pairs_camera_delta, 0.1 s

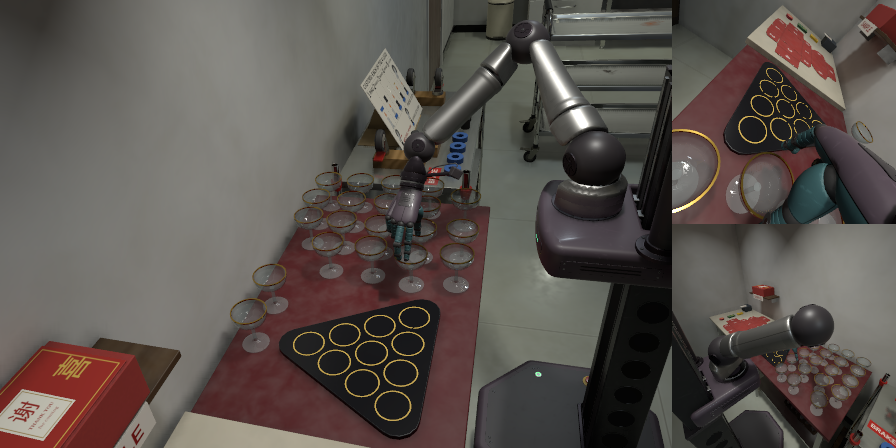R 185 49 1383, 9 83 56, -44 53 -72, 93, tips 15 -8 124, 23 98 127, 6 102 125, -10 40 66, -21 39 60. Base. Camera 960, -9 -83 -56

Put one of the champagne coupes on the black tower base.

position x=+1 y=+6 z=+4 rotation rx=+0.0 ry=+0.1 rz=-0.1 grip=+3 thumb thumb_x=+0 thumb_y=-3 thumb_z=-1 index index_x=+1 index_y=+5 index_z=-2 middle middle_x=+0 middle_y=+3 middle_z=+0 ring ring_x=+0 ring_y=+0 ring_z=+0 little little_x=+1 little_y=+0 little_z=-1
